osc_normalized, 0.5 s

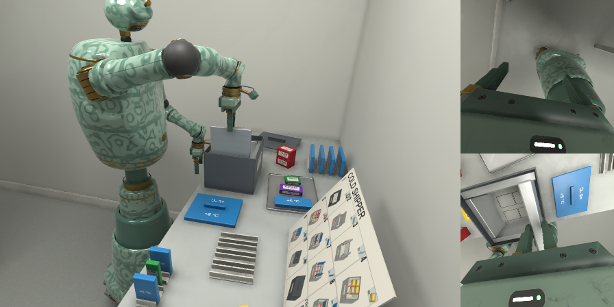R 434 -86 1134, -1 -1 -100, -17 -99 1, 19. L 237 267 763, -1 0 -100, 0 -100 0, 110. Base. Camera 500 -1064 1498, -6 90 -44, 100 8 2

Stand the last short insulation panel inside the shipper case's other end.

[0.002, 0.022, -0.298, -0.066, 0.009, -0.004, 0.69, 0.000, 0.000, 0.000, 0.000, 0.000, 0.000, -1.00, 0.000, 0.000, 0.000]
